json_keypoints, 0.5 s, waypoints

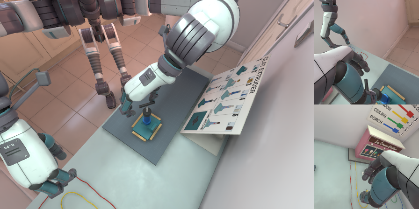R 840 -184 261, 0 0 -100, 99 12 0, 32, tips 21 32 153, 34 84 155, 9 85 155. L 728 66 244, 1 0 -100, -18 98 -1, 60, tips 24 -18 153, 34 -98 155, 9 -99 155. Camera 959 1 689, -42 22 -88, 36 93 6
{"right": {"points": [839.7, -184.6, 380.6, 814.4, -187.5, 260.5, 865.8, -181.1, 260.7], "thumb": [21.0, 32.2, 153.2], "index": [33.9, 84.1, 154.8], "middle": [9.3, 84.6, 154.8]}, "left": {"points": [727.2, 66.4, 364.4, 721.0, 105.0, 244.2, 734.9, 26.7, 244.6], "thumb": [24.0, -18.5, 153.3], "index": [33.6, -98.3, 154.6], "middle": [8.6, -98.5, 154.7]}}

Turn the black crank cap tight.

{"right": {"points": [840.7, -184.7, 379.8, 815.2, -187.6, 259.7, 866.7, -181.2, 259.8], "thumb": [21.1, 32.1, 153.2], "index": [33.8, 83.9, 154.8], "middle": [9.2, 83.9, 154.8]}, "left": {"points": [760.1, 58.6, 363.5, 751.6, 98.8, 243.3, 770.9, 17.8, 243.6], "thumb": [19.7, -15.0, 153.4], "index": [33.4, -98.9, 154.5], "middle": [8.6, -98.6, 154.7]}}
